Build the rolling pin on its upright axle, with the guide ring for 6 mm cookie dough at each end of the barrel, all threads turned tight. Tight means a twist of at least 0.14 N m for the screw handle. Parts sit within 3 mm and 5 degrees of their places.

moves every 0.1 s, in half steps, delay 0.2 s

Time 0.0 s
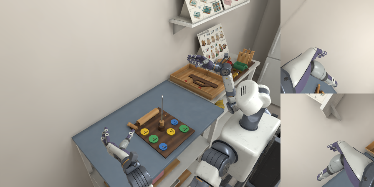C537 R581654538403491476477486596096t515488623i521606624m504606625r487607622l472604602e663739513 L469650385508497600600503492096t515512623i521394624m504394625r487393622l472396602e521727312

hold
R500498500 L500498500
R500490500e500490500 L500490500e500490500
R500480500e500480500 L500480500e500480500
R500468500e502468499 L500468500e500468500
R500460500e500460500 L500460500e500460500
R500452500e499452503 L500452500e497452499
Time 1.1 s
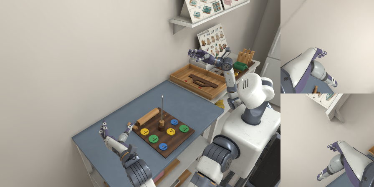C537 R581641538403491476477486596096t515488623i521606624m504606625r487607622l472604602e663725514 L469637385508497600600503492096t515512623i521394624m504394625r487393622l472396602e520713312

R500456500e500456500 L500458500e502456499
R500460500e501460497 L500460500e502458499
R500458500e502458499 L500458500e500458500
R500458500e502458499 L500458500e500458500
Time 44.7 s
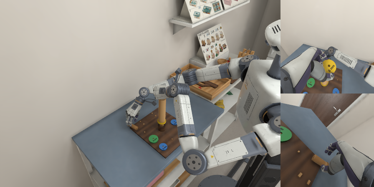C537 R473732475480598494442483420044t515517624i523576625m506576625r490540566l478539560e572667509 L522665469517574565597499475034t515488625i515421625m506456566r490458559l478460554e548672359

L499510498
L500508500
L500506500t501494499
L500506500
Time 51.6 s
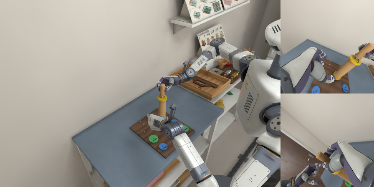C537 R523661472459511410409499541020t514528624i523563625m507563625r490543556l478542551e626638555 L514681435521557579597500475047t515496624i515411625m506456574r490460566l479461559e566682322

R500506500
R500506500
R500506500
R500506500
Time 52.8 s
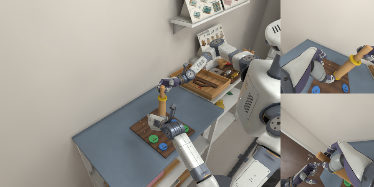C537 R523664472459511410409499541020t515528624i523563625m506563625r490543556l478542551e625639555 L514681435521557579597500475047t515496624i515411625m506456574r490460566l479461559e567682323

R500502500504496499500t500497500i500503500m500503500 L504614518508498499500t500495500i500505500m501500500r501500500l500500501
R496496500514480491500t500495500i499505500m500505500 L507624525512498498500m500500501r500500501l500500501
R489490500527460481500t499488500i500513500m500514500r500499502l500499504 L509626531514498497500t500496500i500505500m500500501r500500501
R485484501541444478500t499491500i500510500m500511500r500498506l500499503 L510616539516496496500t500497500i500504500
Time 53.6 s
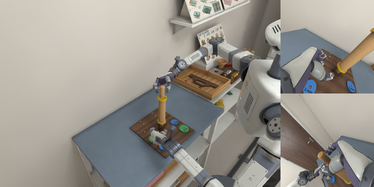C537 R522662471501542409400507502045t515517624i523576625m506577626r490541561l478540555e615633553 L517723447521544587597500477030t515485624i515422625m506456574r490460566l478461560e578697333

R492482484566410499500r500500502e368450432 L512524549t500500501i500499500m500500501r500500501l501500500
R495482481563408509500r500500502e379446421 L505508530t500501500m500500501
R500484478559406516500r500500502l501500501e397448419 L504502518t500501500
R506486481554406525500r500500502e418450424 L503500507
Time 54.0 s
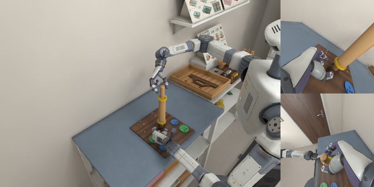C537 R521660471547574452416522451044t515517624i523576625m506576626r490541563l478540558e589623541 L520731459521537590597500478028t515483625i515424625m506457574r490460566l479461559e578700342

R509490484548406531500e439456435 L501498504
R510496488540404534500r500499501l500499501e460466451
R513498489530400536500r500499501e477476468 L501500502
R514500493521398535500e490486485
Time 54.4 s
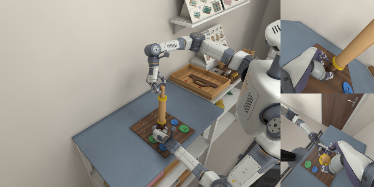C537 R522658469542589516456535417044t515517624i523576625m506576626r490541565l479540559e577614528 L520731460520538590598500478029t515484624i515423625m506456574r490460567l479461559e579701344

R514502497512396532500e499496498
R513500500504392522500e501502502
R510500503500392511500e500500500
R506500504499390503500e496500495
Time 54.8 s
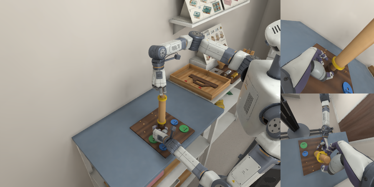C537 R523658469502590543505543410044t515517624i523576625m506576626r490540566l478539560e575612526 L520731460520538590598500478029t515484624i515423625m506456574r490460567l479461559e579701344

R504502505500390500500
R504500505499390498500
R505502507500390500500e494508496
R503500509500388500500e500498500
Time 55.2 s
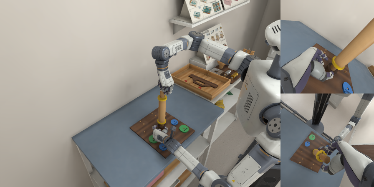C537 R523658469465590527570544444044t515517624i523576625m506576626r490540566l478539560e574614525 L520731460520538590598500478029t515484624i515423625m506456574r490460567l479461559e579701344

R502500510502388499500e504480499
R499500509502400499500e508482504
R500500504500422500500e506492504
R499500503499450498500
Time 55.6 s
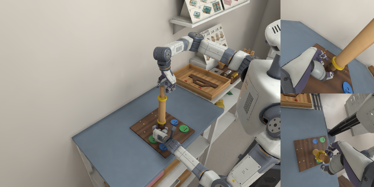C537 R523658470456590495589544510044t515517624i523576625m506576626r490540566l478539560e575612525 L520731461520538590598500478029t515484624i515423625m506456574r490460567l479461559e579701344

R498500501500476500500
hold
hold
Rt500504500i500496500m500497500 L504502518
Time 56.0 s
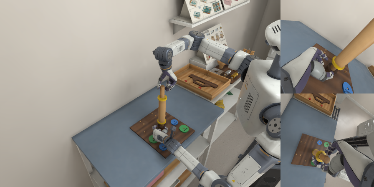C537 R523658470460590482582544536044t515517624i523576625m506576626r490540566l478539560e575612526 L520731460520538590598500478029t515484624i515423625m506456574r490460567l479461559e579701344

R498500501t500508499m500496499l501500499 L507504536t500495500i500505500
Rt500503500i500497500m500497500l501500500 L508504540t501490499i501509499m500500499r500500499
Rt500510498i500495499m500494498r500500499l501501499 L506506528t500495500i500504500m500500499
Rt500499500i501500500m500501500r500500501l500500501 L504504518t500496500i500504500m499500500
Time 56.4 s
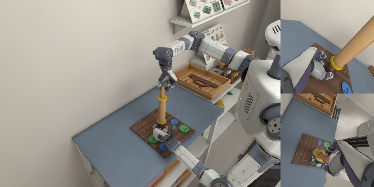C537 R523658470460590482582544536036t515522624i523573625m506573625r490540566l479539559e575612526 L521731465521537590598500478026t515482624i515425625m506456574r490460567l479461559e580703349

Ri500501500m500501500 L502502510t499498500i499503500m500500501
Rr500500501l500500501 Lt500497500
Lt500496500i500504500
Lt500501500i500504500
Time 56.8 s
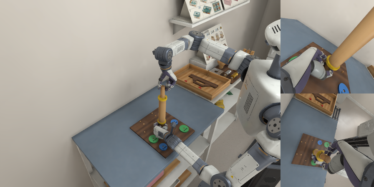C537 R523658470460590482582544536035t515523624i524572625m506572625r490540566l479539560e575612526 L522732468520538590598500478017t515476624i515431625m506457574r490460566l479461559e581704352

Li500504500
Li500504500
Li500504500
Li500504500
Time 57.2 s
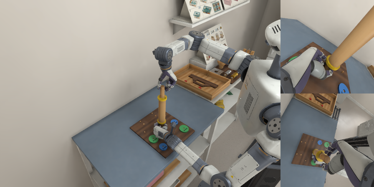C537 R523658470460590482582544536036t515521624i523573625m506573625r490540566l479539560e575612526 L522732468520538590598500478015t515476624i515435625m506457574r490460566l479461559e581704352

Li500505500
Rt500504500i500495500m500495500 Lt500492499i501507498m500500499
Lt502478494i504520492m500500497r500499498l500500498
Rt500504500 Lt503465487i506531484r500500497
Rt500503500i500496500m500496500 Lt504464485i507533482m500500497l500500497
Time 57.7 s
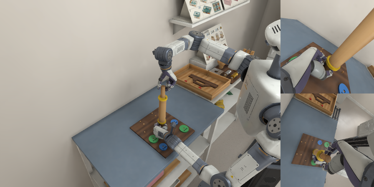C537 R523658470460590482582544536030t515524624i523569625m506569625r490540566l479539560e575612526 L521732468520538590598500478012t515475624i516439625m506456574r490460565l479461559e581704352

Rt500503500 Lt504463485i506534482m500500497r500500497
Rt500499500i501500500m500499500 Lt504464485m500500497r500500497l501499498
Rt501512498i499495499m500495498r500500498l500500498 Lm500500497r500500497l501499498
Rt502524492i498489496m499489495r500500497 Lm500500497r500500497l501499498
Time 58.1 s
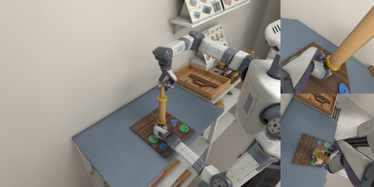C537 R523658470460590482582544536027t515525624i524567625m506567626r490540566l479539560e575612526 L522732468520538590598500478010t515473624i516440625m506456570r490460562l479460556e581704352

R499500498500518500500t503530489i498486495m499486494l501500497
R500500496500556500500t502526491i499488496r500500497 Lm500500497r500499497l500500498
R499500492500592500500i499488497m500484494r500500497l501501497e498492494
R498500490500614500500t502523492i498489497m500485494e500488496 Lm500500497l500500498
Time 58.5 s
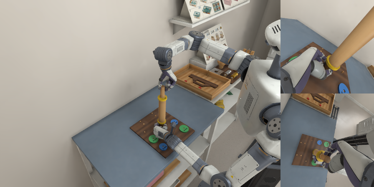C537 R523658470458590489587543522023t515529624i524565624m506568625r490540563l479539557e575612525 L522732468520538590598500478010t515473624i516439625m507456567r490460559l479459553e581704352

R497500491499622503500t502521493i498491498m500486495r500500497l500500498e502490499
R497500493499628503500t502518495i498492498m500488496l500500498e506492504 L501500502m500499498r499499499l500499499
R493500494499628503500t502516495i499493498m500489496r500501497l500500498e509490507
R492500496501626502500t502514496i499494498m500490496r500501497l500501498e509488507
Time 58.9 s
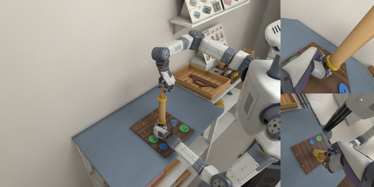C537 R523658469464590524575543450023t514528624i524565625m506568625r490540560l479540554e575610524 L522732468520538590598500478010t515473624i516439625m507456564r490459557l479459552e581704352

R492500496501628502500t502513497i499495499m500491497l500501498 Lr500499499
R491500499501628502500t502512497m500490497r500501498e514482510
R492500501501628502500t502513497l500501499e519476510
R493500503501628502500r500501499l500501499e518474508
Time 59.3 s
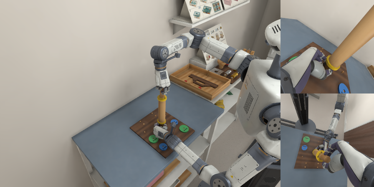C537 R522658469496590543508543410024t514527624i524565625m506567625r490541557l478541552e577607526 L522732468521538590598500478011t515473624i516439625m507455563r490458556l478459551e581704352

R491500505500628500500t502513497m500491497r499501499e518474508
R492500507500630500500t502512497i499496499r499502499e517472506
R494500507502630499500t502511497m500492497e518468502
R496500508502628499500t502510497i499497499e515468499
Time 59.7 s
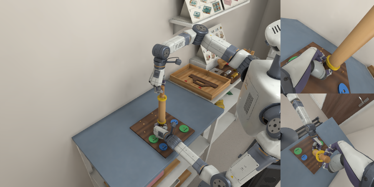C537 R522658470532590530435543438024t515527624i524565625m506567626r490542556l478542551e581602528 L522732468521538590598500478011t515473624i516439625m507455563r490458556l478459551e581704352

R499500509502628499500t502510498
R500500511500630500500t502511497e512468493
R502500510500628500500t502514497i499495499m500491497e510466488
R505500507500626500500t503515496m500491496e504468483
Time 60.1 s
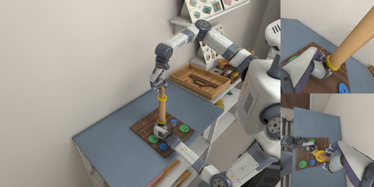C537 R522658470543590494411543513024t515527624i524565625m506567625r490543556l478542551e584596527 L522732468521538590598500478011t515473624i516439625m507455563r490458556l478459551e581704352

R507500506499628498500m500490496e501470480
R507500506499630498500e498470477
R508500504499630498500t502514496e495474476
R509500501499628498500
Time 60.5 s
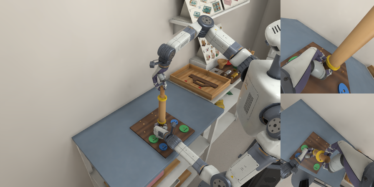C537 R522658470522590462454544578024t515527624i524565625m506567625r490543556l478542551e585590524 L522732468521538590598500478011t515473624i516439625m507455563r490458556l478459551e581704352

R508500499499616498500t501507498i500497499m500495498e495478474
R506500500499590498500t500501500i500499500m500499500
R504500499500558500500t500498500i500502500m500502500
Rt500496500i500504500m500504500
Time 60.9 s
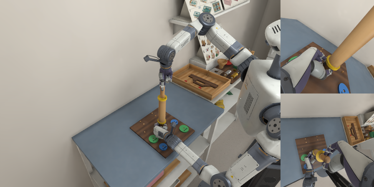C537 R523658470492590458517543588024t515527624i524565625m506567625r490543556l478542551e584586520 L522732468521538590598500478011t515473624i516439625m507455563r490458556l478459551e581704352

Rt501495500i500507500m500506500r500499502l500499501 Lt506464485
R501500502497500499500i500507500r500498504l501498503
Ri500504500m500502500r501497505l501497504
R498500501500496500500t500499500r500499506l501499505
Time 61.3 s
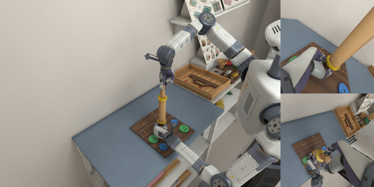C537 R523658470484590459533544584035t515522624i524571625m506573626r490542557l478541552e584585519 L522732468520538590598500478011t515473624i516439625m507455563r490458556l478459551e581704352

R496500500500464500500
R494500500500426500500r500500504l501499503
R492500501500394500500l500500502e506518521
R492500501500380500500r500500502l500500502e506518521
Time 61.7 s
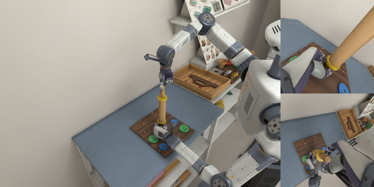C537 R522658470495590457511544589037t516521624i524573625m506573626r490541563l479539557e584587520 L522732468520538590598500478011t515473624i516439625m507455563r490458556l478459551e581704352

R490500497500374500500r500500502e504522522
R492500495500372500500e500528523
R493500494500374500500e499530520
R495500493500372500500e497530516
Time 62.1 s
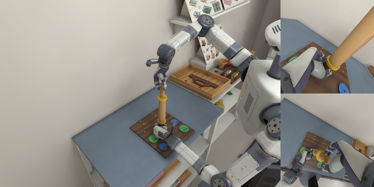C537 R522658470530590468440544567037t516521624i524573625m506573626r490541566l478539559e584591525 L522732468520538590598500478011t515473624i516439625m507455563r490458556l478459551e581704352

R498500490498372501500e494530513
R498500490498372501500e491530510
R501500491500372500500e488532507
R505502492500372500500e486532503
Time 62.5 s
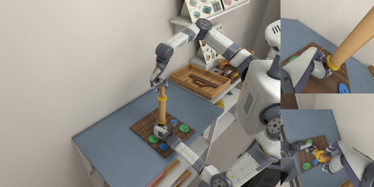C537 R522658470544590498410544504037t516521624i524573625m506573626r490540566l478539559e583596527 L522732468520538590598500478011t515473624i516439625m507455563r490458556l478459551e581704352

R506500493500372500500e485530499
R508500493498372501500e484530497
R509500495498372501500e483526494
R510502498500372500500e485524493
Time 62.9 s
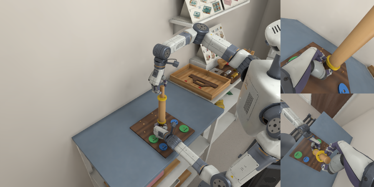C537 R522658469525590536449544426037t516521624i524573625m506573626r490540566l478539559e580604527 L522732468520538590598500478011t515473624i516439625m507455563r490458556l478459551e581704352

R509500501500372500500e484522491
R510500503500372500500e484522491
R508500504500372500500e486516490
R508502505500372500500
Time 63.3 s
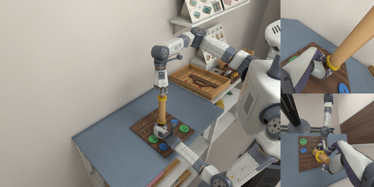C537 R523658469487590542526544414037t516521624i524573625m506573626r490540566l478539559e576608526 L522732468520538590598500478011t515473624i516439625m507455563r490458556l478459551e581704352

R507500508500372500500e492512495
R503500509500372500500e494508496
R502500510500372500500e497504499
R501500508500376500500e498508501
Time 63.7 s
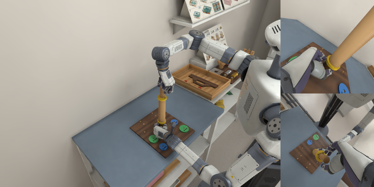C537 R523658470459590516583544467037t516521624i524573625m506573626r490540566l478539559e575611525 L522732468520538590598500478011t515473624i516439625m507455563r490458556l478459551e581704352

R499500509502398499500e501504502
R498500507502426499500
R499500503500460500500
hold
